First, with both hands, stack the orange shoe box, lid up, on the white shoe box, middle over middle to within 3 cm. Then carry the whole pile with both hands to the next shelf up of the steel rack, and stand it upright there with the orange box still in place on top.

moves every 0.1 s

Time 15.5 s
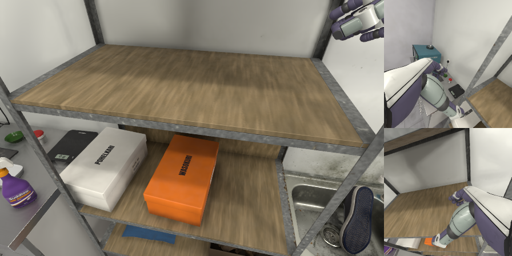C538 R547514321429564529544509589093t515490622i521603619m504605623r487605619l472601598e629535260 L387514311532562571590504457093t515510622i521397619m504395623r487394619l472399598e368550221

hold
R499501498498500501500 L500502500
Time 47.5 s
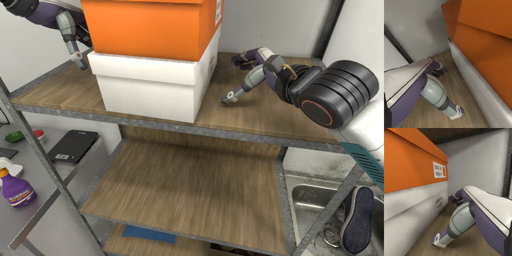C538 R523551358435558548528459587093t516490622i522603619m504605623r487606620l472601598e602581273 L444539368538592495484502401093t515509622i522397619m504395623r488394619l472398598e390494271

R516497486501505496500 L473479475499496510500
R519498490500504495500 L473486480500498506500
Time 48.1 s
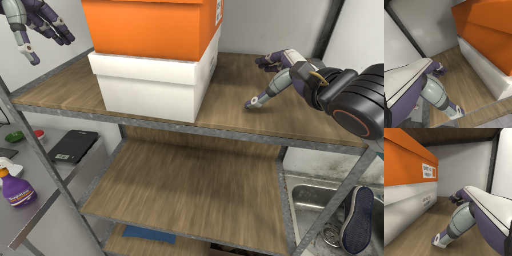C538 R535550353444563553531456584093t515490622i521603619m504605623r487606620l472601598e611577266 L429534359531595499486503401093t515510622i522397619m504395623r488394619l472398598e383493258

R502500500500500499500
hold
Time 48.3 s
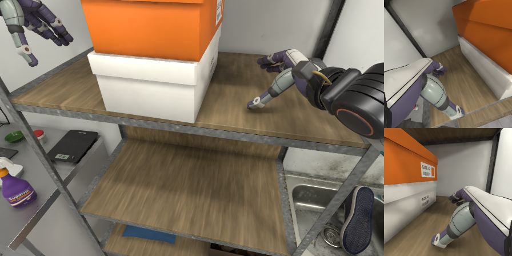C538 R536550353444564553530456585093t515490622i521603619m504605623r487606620l472601598e611577265 L428534359532595499486504401093t515510622i522397619m504395623r488394619l472398598e382493258

R500499498
L500500499500500499500
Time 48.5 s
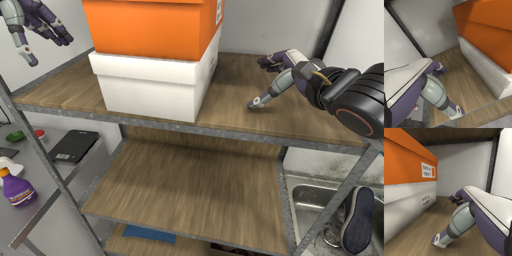C538 R536550353444564553530456584093t515490622i521603619m504605623r487606620l472601598e611577266 L428534359532595499486504401093t515510622i522397619m504395623r488394619l472398598e382493259

R501500501 L501500501
hold
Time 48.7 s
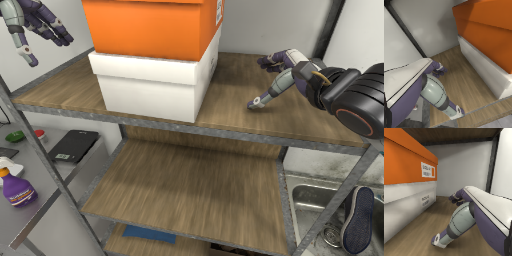C538 R536550353444564553530456584093t515490622i521603619m504605623r487606620l472601598e611577265 L428534359532595499486504401093t515510622i522397619m504395623r488394619l472398598e382493258

hold
hold
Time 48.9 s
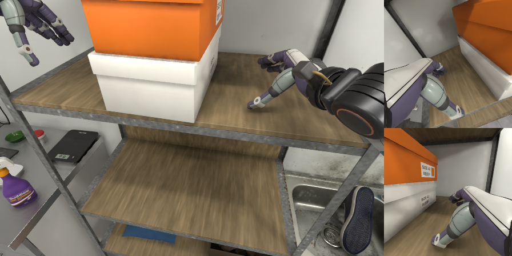C538 R536550353444564553530456584093t515490622i521603619m504605623r487606620l472601598e611577265 L428534359532595499486504401093t515510622i522397619m504395623r488394619l472398598e382493258

hold
hold
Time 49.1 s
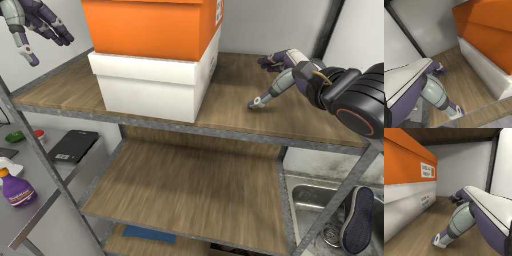C538 R536550353444564553530456584093t515490622i521603619m504605623r487606620l472601598e611577266 L428534359532595499486504401093t515510622i522397619m504395623r488394619l472398598e382493258

L499500499
hold
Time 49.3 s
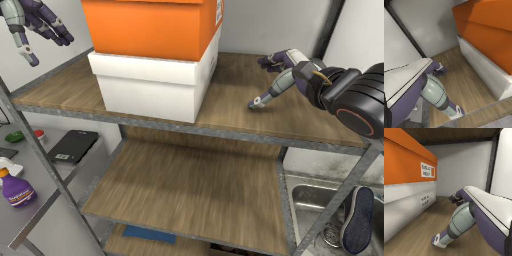C538 R536550353444564553530456584093t515490622i521603619m504605623r487606620l472601598e611577265 L428534359532595499486504401093t515510622i522397619m504395623r488394619l472398598e382493258

hold
hold
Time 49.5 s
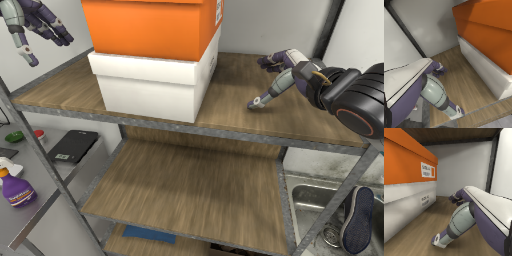C538 R536550353444564553530456584093t515490622i521603619m504605623r487606620l472601598e611577266 L428534359532595499486504401093t515510622i522397619m504395623r488394619l472398598e382494258

hold
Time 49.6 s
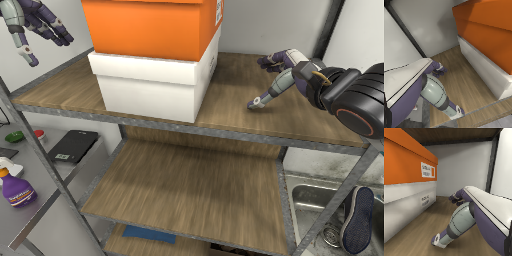C538 R536550353444564553530456584093t515490622i521603619m504605623r487606620l472601598e611577266 L428534359532595499486504401093t515510622i522397619m504395623r488394619l472398598e382494258

hold
hold
hold
hold
hold
hold
hold
hold
hold
hold
R500499498
L500499500
L499500501
R499500501e502497500
Re502497500
R501499499
hold
hold
hold
hold
hold
hold
hold
hold
hold
hold
hold
hold
hold
hold
hold
hold
hold
hold
hold
L501499498
hold
hold
hold
hold
hold
hold
hold
hold
hold
hold
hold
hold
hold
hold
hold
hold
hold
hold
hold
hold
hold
R500499498 L500499498
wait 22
L500499498
R500499499
hold
L501500501
hold
hold
hold
R500500500
hold
hold
hold
hold
hold
hold
hold
hold
hold
hold
hold
hold
R500499498 L500499498
hold
R499500501 L499500501
hold
hold
hold
hold
hold
hold
hold
hold
hold
hold
hold
hold
hold
hold
hold
hold
hold
R501499498
hold
L501499500
L501500502
done
